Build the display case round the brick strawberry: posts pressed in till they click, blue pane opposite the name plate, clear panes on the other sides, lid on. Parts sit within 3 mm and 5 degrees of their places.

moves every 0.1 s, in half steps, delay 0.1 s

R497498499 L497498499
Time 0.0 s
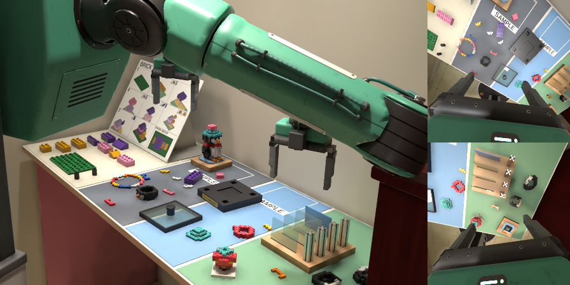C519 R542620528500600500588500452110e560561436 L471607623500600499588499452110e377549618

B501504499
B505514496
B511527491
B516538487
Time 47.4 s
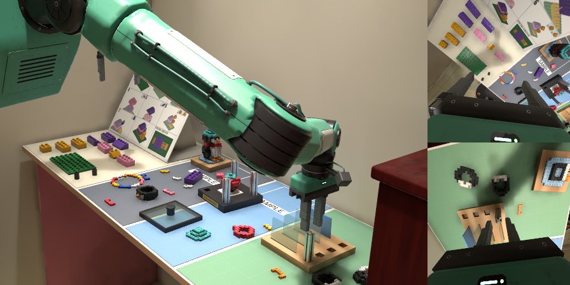C519 R552650534499600500420499440031e517568451 L423606686501600500595499470110e332547664

hold
hold
R496498499
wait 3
R498510501
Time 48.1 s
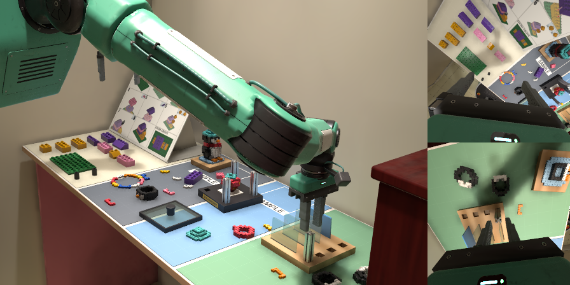C519 R551650534499600500420499440031e517568451 L423606686501600500595499470110e332547664

R498524501
R498532501
R498534501
R497532499
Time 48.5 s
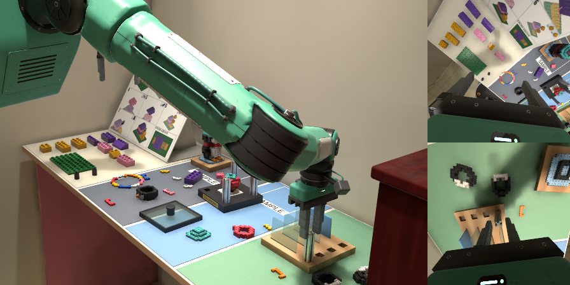C519 R552655534499600500420499440031e516571452 L423606686501600500595499470110e332547664

R497524499
R498512501
hold
hold
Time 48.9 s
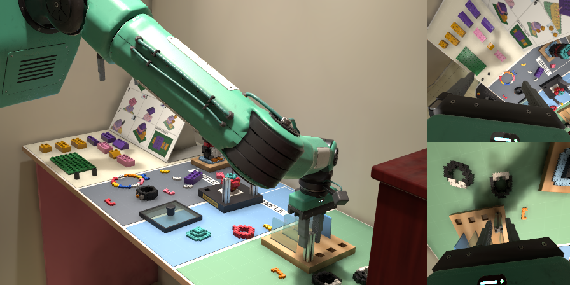C519 R552661534499600500420499440031e515574454 L423606686501600500595499470110e332547664

R497496499499498498470
hold
R497498499500500500500
hold
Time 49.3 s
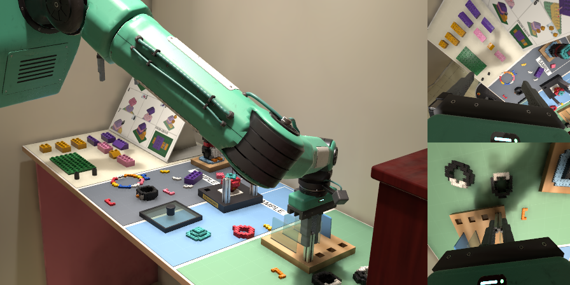C519 R552661534500600499421500439016e515574454 L423606686501600500595499470110e332547664

R497496499
R497480499
R498458501
R496432506
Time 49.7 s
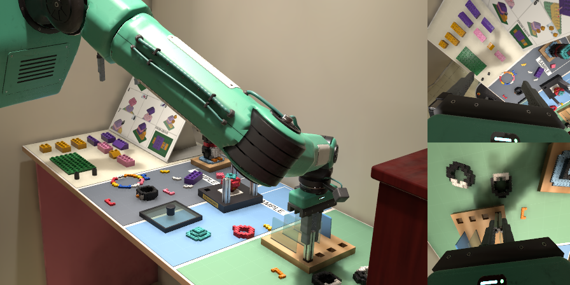C519 R552658534500600499420499440016e515573454 L423606686501600500595499470110e331547664

R488412513
R476408534e513484506
R464418553500502500500
R452440573
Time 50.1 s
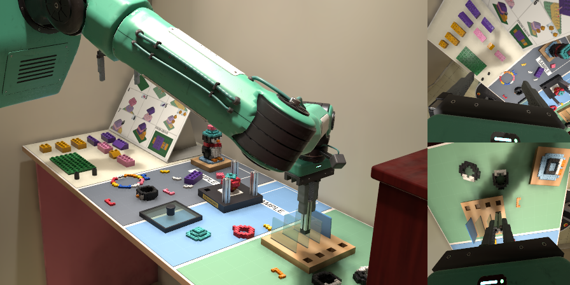C519 R548640539500600500420500440016e518567452 L423606686501600500595499470110e332547664

R444460586500502500500
R441478589
R439488592501502502500
R438496593e488560589
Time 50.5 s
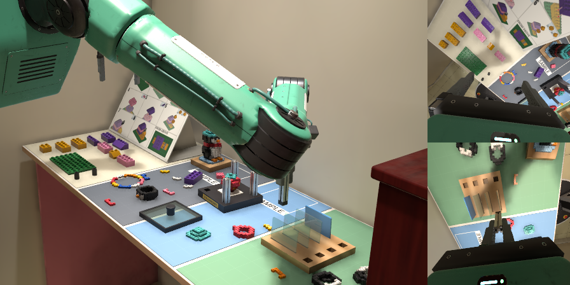C519 R537633558500600499419500441016e519575464 L423606686501600500595499470110e332547664

R438500594502502499500e483558595
R438500593
R438500593500502500500
R439500592
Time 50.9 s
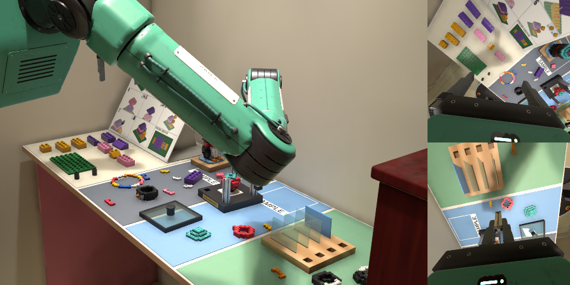C519 R523633579500600500419500442016e516586483 L423606686501600500595499470110e331547664

R439498592500502500500
R439498592502502499500
R439500592502502499500e486502596
R439504592
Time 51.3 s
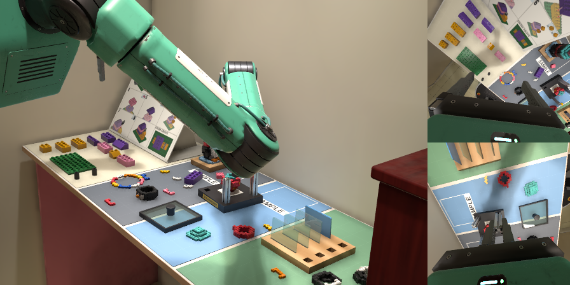C519 R510633600500600500418500443016e512592505 L423606687501600500595499470110e331547664

R443510589501502502500
R446522581
R452534573502502499500
R463544556
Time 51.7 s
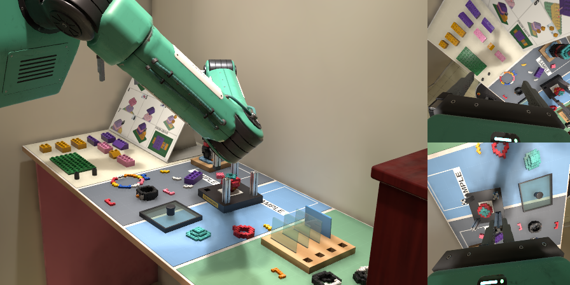C519 R498637619499600499417499444016e506592524 L423606687501600500595499470110e331547664

R475550537e464512541
R486550520e470514523
R493546509
R496536501
